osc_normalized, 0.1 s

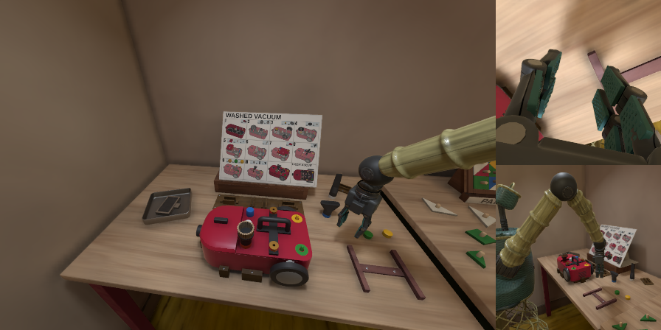R 651 -179 121, 0 0 -100, -52 -86 0, 49. Base. Camera 135 29 626, 81 28 -52, 33 -94 0

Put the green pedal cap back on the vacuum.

[0.084, -0.107, -0.068, 0.000, -0.006, -0.015, 0.12, 0.000, 0.000, 0.000]
